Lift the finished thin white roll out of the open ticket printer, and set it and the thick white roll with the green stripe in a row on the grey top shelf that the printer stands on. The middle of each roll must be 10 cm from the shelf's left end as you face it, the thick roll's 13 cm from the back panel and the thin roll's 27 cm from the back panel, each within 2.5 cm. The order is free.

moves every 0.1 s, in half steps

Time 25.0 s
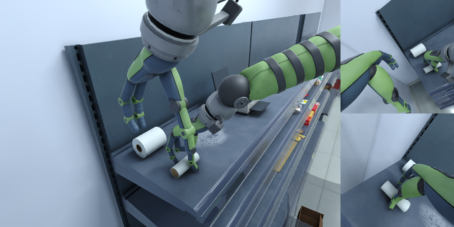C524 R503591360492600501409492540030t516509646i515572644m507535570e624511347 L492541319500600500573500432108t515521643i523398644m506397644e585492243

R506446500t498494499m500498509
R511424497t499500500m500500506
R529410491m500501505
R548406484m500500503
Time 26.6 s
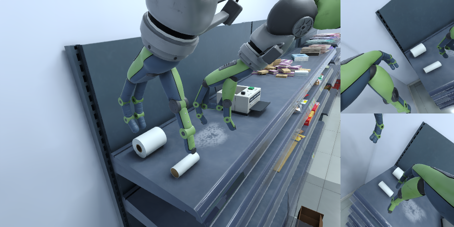C524 R524556354492600501409492540033t516506646i515575644m506534579e649495348 L492541319500600500573500432108t515521643i523398644m506397644e585492243

hold
hold
R504498501
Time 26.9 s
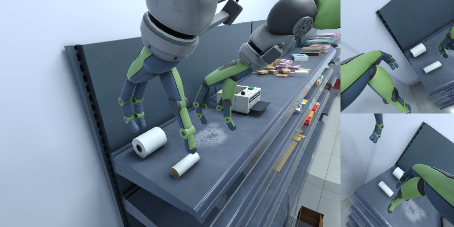C524 R524556354492600501409492540033t516506646i515575644m506534579e649495348 L492541319500600500573500432108t515521643i523398644m506397644e585492243

hold
hold
hold
hold
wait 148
done
